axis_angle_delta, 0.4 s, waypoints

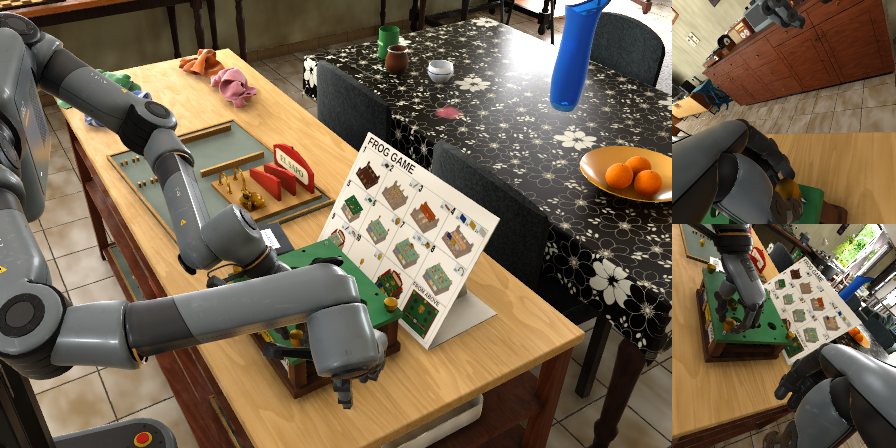R 530 -513 242, 0 0 -100, 55 84 1, 34, tips 17 22 123, 26 72 125, 6 72 125, -13 41 66. L 496 -297 148, 1 0 -100, -85 53 -1, 17, tips 18 -30 123, 25 -65 124, 6 -63 125, -14 -43 56. Base. Camera 326 -1125 983, 23 78 -58, 96 -29 -1

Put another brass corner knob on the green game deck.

right position: 0.0 0.0 0.0; gripper: 3.4; thumb: 0.0 0.0 0.0; index: 0.0 0.0 0.0; middle: 0.0 0.0 0.0; ring: 0.0 0.0 0.0
left position: 0.0 0.1 -1.0; rotation: 0.60 -0.80 -0.01 0.6; gripper: 0.3; thumb: 0.2 -1.8 -0.5; index: -0.1 0.9 -0.3; middle: 0.0 0.9 -0.4; ring: 0.0 0.0 0.0
